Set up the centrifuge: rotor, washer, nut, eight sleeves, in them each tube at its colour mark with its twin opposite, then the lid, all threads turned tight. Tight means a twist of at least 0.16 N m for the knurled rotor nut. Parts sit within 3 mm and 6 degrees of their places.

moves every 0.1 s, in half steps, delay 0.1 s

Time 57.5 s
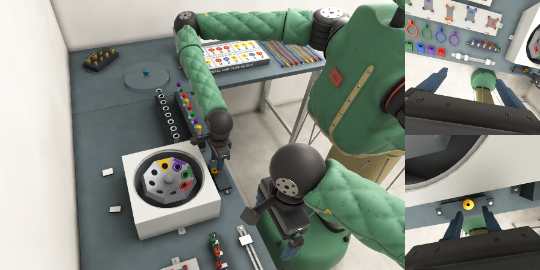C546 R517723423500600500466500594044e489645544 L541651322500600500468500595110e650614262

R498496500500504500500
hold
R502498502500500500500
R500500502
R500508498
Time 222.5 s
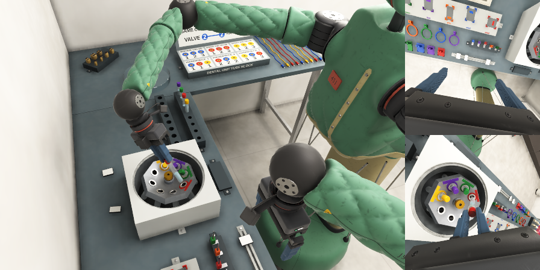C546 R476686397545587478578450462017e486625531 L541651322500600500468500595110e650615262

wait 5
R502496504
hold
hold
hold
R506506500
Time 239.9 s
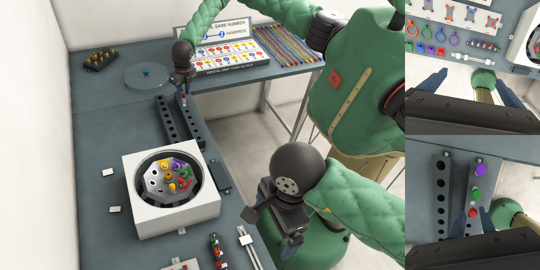C546 R483711509500600500575500566028e539632620 L541651323500600500469500595110e650616262

hold
R502490500
R502478500
R502456500
R504428500
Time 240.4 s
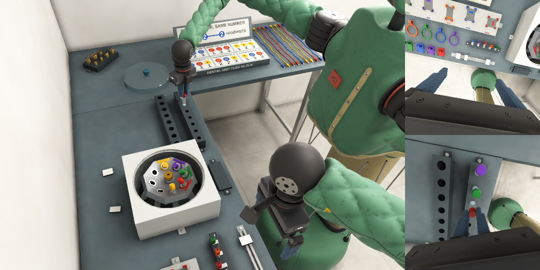C546 R483709509500600500575500566017e539631620 L541651323500600500469500595110e650616262

R504410498500502502500
R501402490500504502500
R500412468500508504500e469472474
R496436432498518508500e443468453
R495460400499526512500
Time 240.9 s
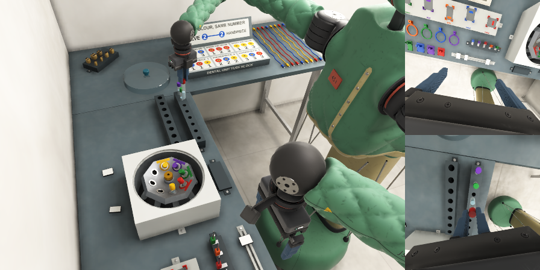C546 R483688507498600500577501564017e539627620 L541651323500600500468500595110e650616262

R496476388499528514500
R496476384499530514500
R496478386497530514500e415474408
R498478386497530516500e417470400
R498480390497530516500
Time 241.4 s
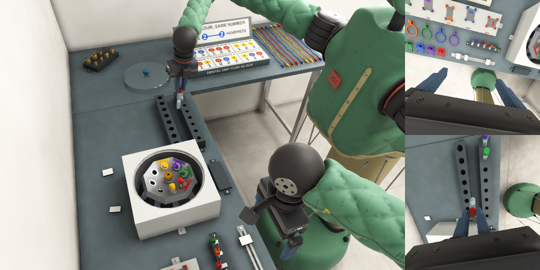C546 R481680476486599501591513540017e515618596 L540651322500600500469500595110e650616262

R498480388497530516500
R496482390497530514500
R494482388497532514500e433480373
R494488388497534516500e439478367
R494494392497534518500e447484367
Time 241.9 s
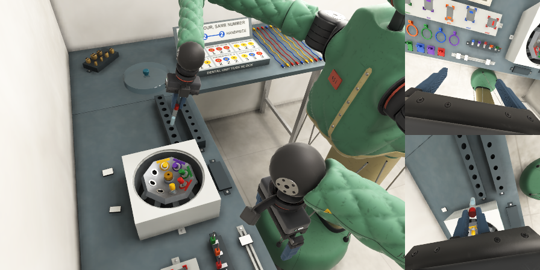C546 R479676448474597504596525516017e500614572 L541651322500600500468500595110e650616262

R496502390497536518500e451494360
R494504392497536518500e459496358
R492504392497536518500e466498354
R494502392497536518500e474498353
R494502394497536518500
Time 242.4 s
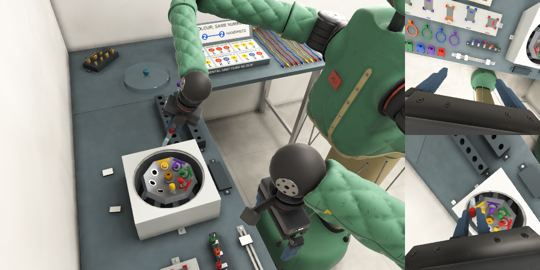C546 R477677416461591514589541482017e488609530 L541651322500600500468500595110e650616262

R495510406497532516500
R494524428497524512500
R492536458498514508500
R491540488498506504500
R496530504
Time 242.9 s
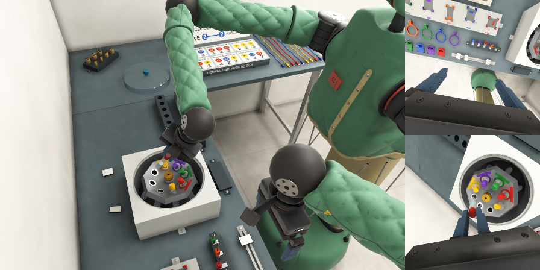C546 R475683397456587522578550463017e486612510 L541651322500600500469500595110e650616262

hold
R502500504500500500500
hold
hold
hold
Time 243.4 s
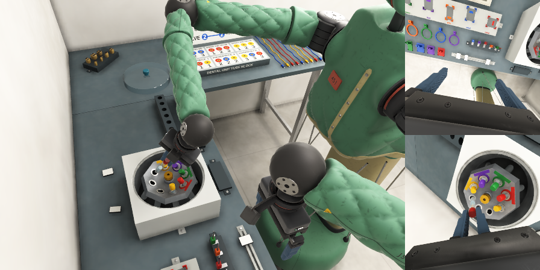C546 R475687397455587522578550462017e486614509 L541651322500600500468500595110e650616262

hold
R500498506
R500498506
hold
hold
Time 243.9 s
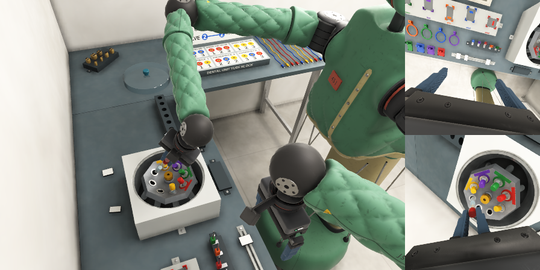C546 R474687398455587522578550462017e486614509 L541651322500600500468500595110e650616262

R498506506498500502500
R493516510498498504500
R485530513
R479540515
R473554517
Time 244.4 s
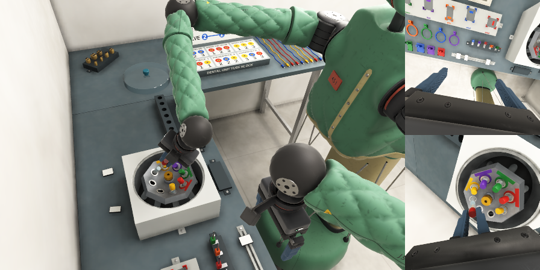C546 R473691399454586521577551462017e486616511 L541651322500600500468500595110e650616262

R467560518
R473552517
R483536513500502500500
R490520509
R496508504500500500510
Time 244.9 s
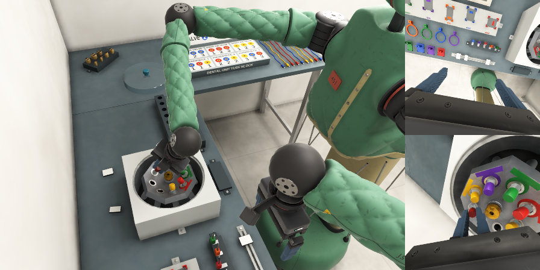C546 R466704402454586521577551462017e485624513 L541651322500600500468500595110e650616262

R500500504500500500505
R500498504
hold
hold
hold
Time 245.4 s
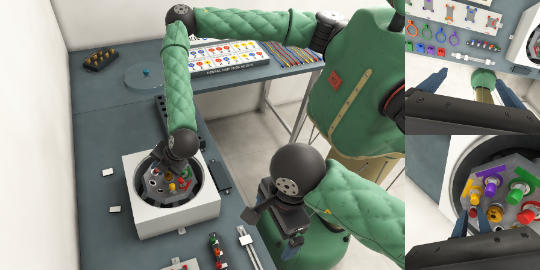C546 R465706403454586522577551462022e485625513 L541651322500600500469500595110e650616262

hold
R502496502
R504496500
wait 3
R508482500
R514464499500500498509e501482486
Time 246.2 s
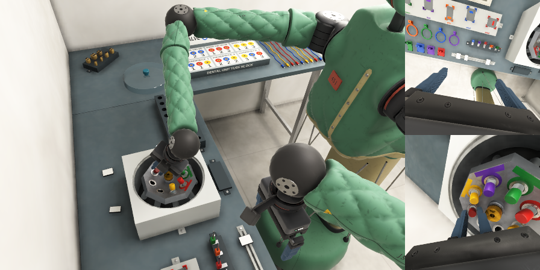C546 R465706402454586522577551462022e485625513 L541651322500600500468500595110e650616262

R518450507500498498500
R519448523500496496500
R517464559498494494500
R513486593497492490500
R510502616497492486500
